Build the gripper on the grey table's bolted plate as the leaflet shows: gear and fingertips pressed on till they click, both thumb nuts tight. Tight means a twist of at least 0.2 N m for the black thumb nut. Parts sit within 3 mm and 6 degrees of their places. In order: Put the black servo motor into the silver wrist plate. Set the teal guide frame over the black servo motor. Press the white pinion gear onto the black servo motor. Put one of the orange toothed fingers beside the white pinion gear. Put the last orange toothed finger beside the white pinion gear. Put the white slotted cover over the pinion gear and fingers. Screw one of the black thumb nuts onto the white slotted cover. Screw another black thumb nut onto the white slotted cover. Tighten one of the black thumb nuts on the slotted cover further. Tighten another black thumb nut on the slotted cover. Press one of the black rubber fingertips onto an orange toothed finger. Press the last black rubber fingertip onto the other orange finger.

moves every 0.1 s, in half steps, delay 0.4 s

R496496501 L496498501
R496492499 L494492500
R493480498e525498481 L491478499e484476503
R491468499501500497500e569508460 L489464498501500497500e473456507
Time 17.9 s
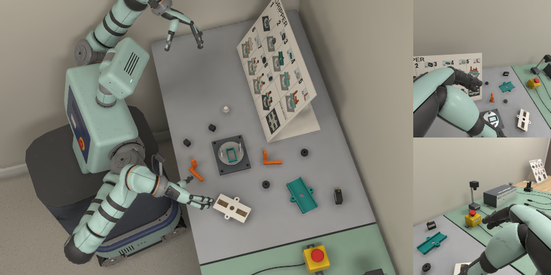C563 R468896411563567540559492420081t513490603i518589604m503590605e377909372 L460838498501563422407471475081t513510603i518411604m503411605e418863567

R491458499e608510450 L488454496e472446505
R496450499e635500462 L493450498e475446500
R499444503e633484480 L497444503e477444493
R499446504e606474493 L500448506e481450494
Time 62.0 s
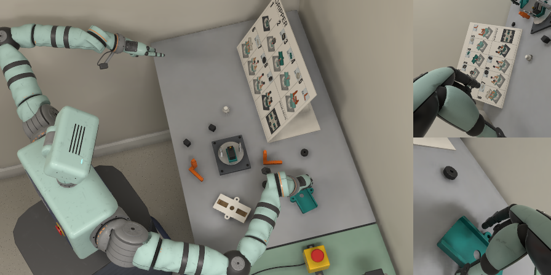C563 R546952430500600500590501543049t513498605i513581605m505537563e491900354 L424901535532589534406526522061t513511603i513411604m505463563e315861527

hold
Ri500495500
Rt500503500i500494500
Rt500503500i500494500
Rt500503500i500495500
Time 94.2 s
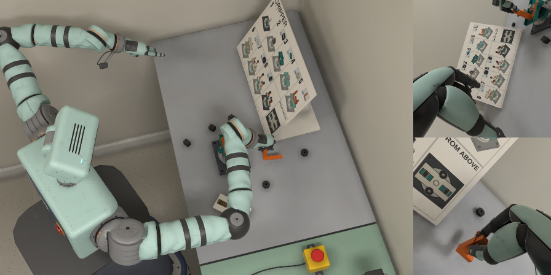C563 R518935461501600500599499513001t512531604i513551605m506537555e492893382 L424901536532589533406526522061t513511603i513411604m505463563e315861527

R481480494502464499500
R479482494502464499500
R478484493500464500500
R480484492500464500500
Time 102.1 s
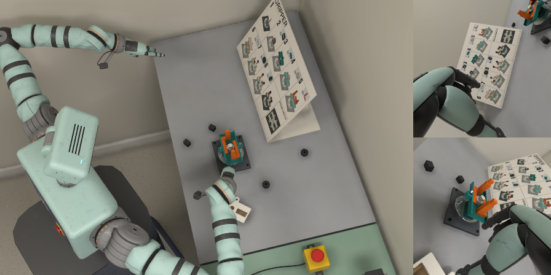C563 R488931427504600505527494596048t512498604i512580605m506537562e484889329 L424901535532589533406526522061t513511603i513411604m505463563e315862527

R499518492498508501500
R499504496
hold
hold
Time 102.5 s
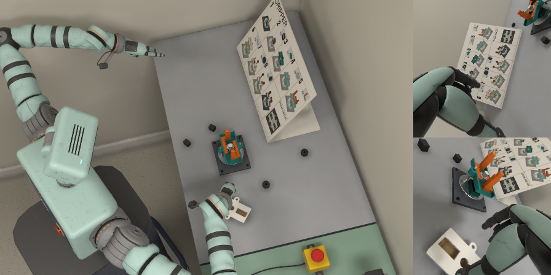C563 R486939418501600501546499589048t512498604i512580605m506537562e480889323 L424900535532589533406526522061t513511603i513411604m505463563e315862527

R497518499
R496538499
R497538499
R497528499
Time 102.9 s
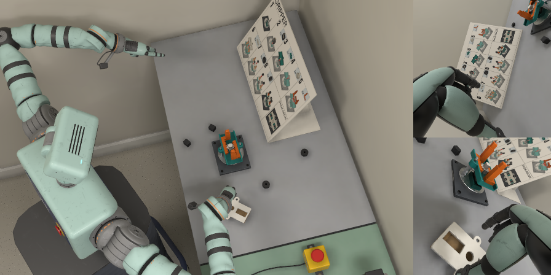C563 R486942417500600500549500587048t512498604i512580605m506537562e480890322 L424900535532589533406526522061t513511603i513411604m505463563e315862527

R499514498500500500500
hold
hold
Rt500504500i500498500
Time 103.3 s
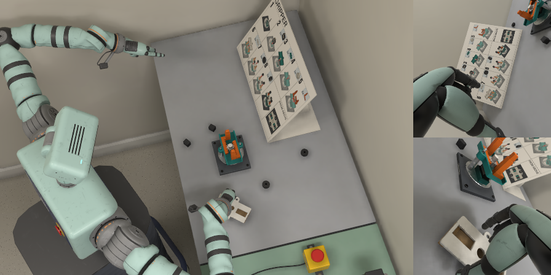C563 R486949417500600500549500587048t512498604i512580605m506537562e479895323 L424901535532589533406526522061t513511603i513411604m505463563e315862527

Rt500506500i500496500
Rt500506500i500496500
Rt500506500i500496500
Rt500505500i500496500
Rt500505500i500496500
Rt500504500i500496500
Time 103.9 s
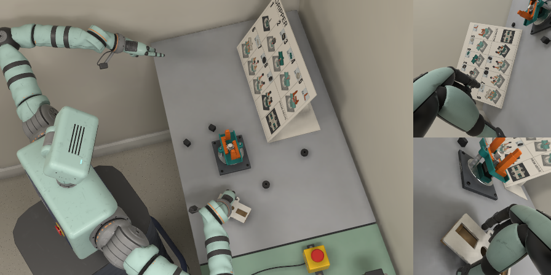C563 R486951417500600500549500587044t512501604i512578606m506537562e479897323 L424901535532589533406526522061t513511603i513411604m505463563e315862527

Rt500500501i500499500
Rt501505500i501495500m500500499
Rt501511500i501489500m500500497
R497496499t501514499i501487500
R497490499m500500497
R499482498t501514499i501486499m500500497
R500470500
R498464501m500500497
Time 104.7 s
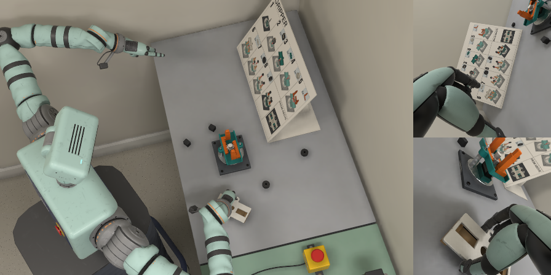C563 R486951417500600500549500587034t513508605i513572605m506537561e479897323 L424901535532589533406526522061t513511603i513411604m505463563e315862527

R497476499
hold
R499496498m500500498
hold
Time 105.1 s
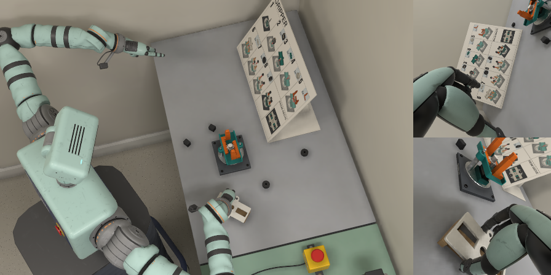C563 R486947417500600500549500587034t513508605i513572606m506537557e479894323 L424901535532589533406526522061t513511603i513411604m505463563e315862527

R500494500500502500500
R499474503498506501500m500501498
R499452509498512501500
R500434525497520499500
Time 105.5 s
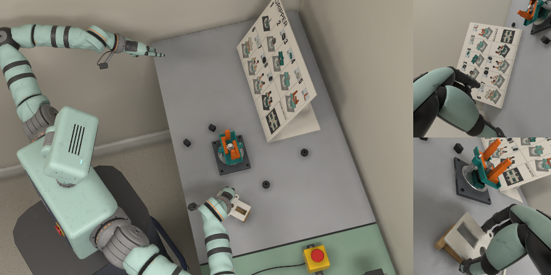C563 R486944417500600500549500587034t513508605i513572606m506537555e480892323 L424901535532589533406526522061t513511603i513411604m505463563e315862527

R500424544497526499500
R502428561496530499500
R501436571496532499500
R501448578495534498500
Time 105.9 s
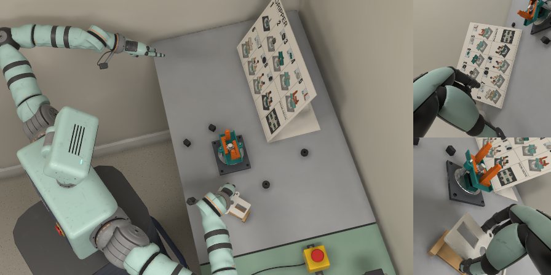C563 R486935420500600499557501582034t513508605i513571606m506538552e483889327 L424900535532589533406526522061t513511603i513411604m505463563e315862527

R502458580494534496500
R502466580496534495500
R502474580497534497500
R503482582497534497500
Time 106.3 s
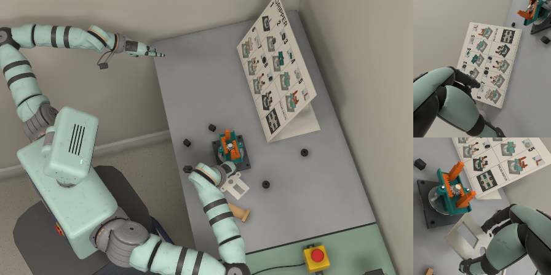C563 R487923433499600496573503568034t513508605i513571606m506538552e491888344 L424901535532589533406526522061t513511603i513411604m505463563e315862527

R504490581498532494500
R504504575498530494500
R502516563499528496500
R501524540499520498500
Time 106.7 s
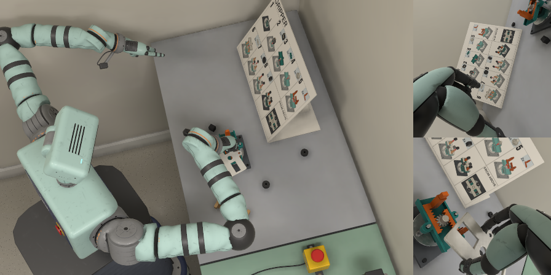C563 R488917451500600492588504547034t513508605i513571606m506538552e495880371 L424901535532589533406526522061t513511603i513411604m505463563e315861527

R500528519501512497500
R499518504
hold
hold
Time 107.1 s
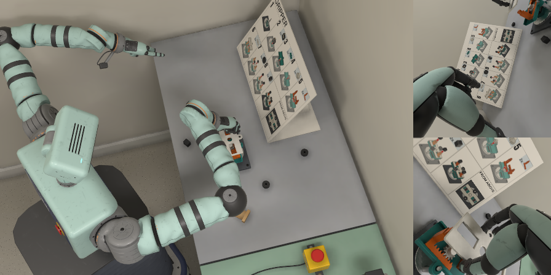C563 R488919468501599489597502526034t513508605i513571606m506538552e490875393 L424901536532589533406526522061t513511603i513411604m505463563e315861527

hold
R499504498
R499510498
R499510496500502500500
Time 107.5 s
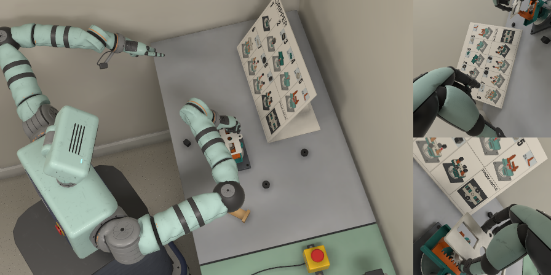C563 R488922469502599489597501522034t513508605i513571606m506538552e488877397 L424900535532589533406526522061t513511603i513411604m505463563e315861527

R499510496e499518503
R501514496
R501516496
R499512498
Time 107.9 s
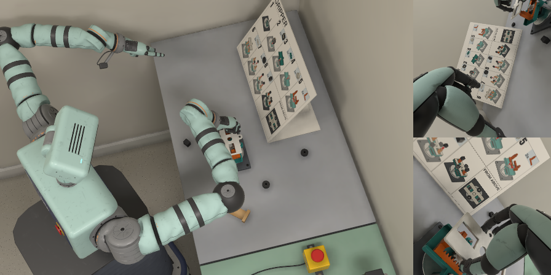C563 R488924469502599489598501522034t513508605i513571606m506538552e488878397 L424901536532589533406526522061t513511603i513411604m505463563e315861527

R499510496
R499512496
R499516498
R499516498
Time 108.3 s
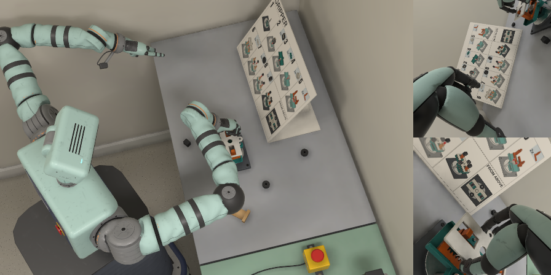C563 R489928469501599489598501522034t513508605i513571606m506538552e488881397 L424901535532589533406526522061t513511603i513411604m505463563e315861527

R499516496
R499508496
hold
hold
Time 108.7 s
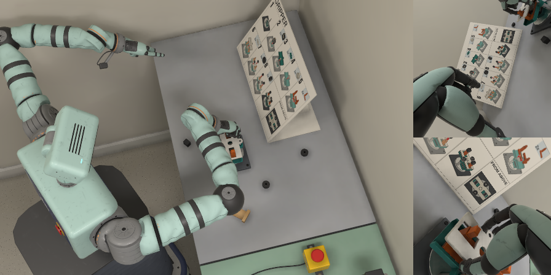C563 R488931469501599489598501522034t513508605i513571606m506538552e488884397 L424901535532589533406526522061t513511603i513411604m505463563e315861527

R499500496
R499504496498498501500
R501504497
R501502497
